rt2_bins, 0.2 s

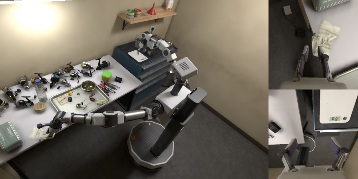R 680 -248 999, 0 0 -100, 0 -100 0, 96. L 435 913 823, 22 40 -89, 93 -37 6, 29. Camera -225 1028 1940, 40 -60 -70, -69 -70 21

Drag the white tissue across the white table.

0 128 128 128 128 128 128 0 128 129 126 128 128 128 178
